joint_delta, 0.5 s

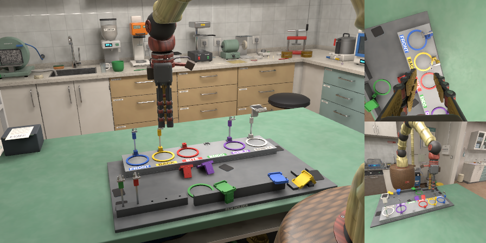R joints -2 32 25 70 -2 50 -61, 735 25 167, 5 -2 -100, 90 -43 5, 40. Torso joints 357. Base. Camera -114 394 483, 84 -42 -34, -46 -89 -3

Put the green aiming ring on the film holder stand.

R514399574640500407845482 B500500500
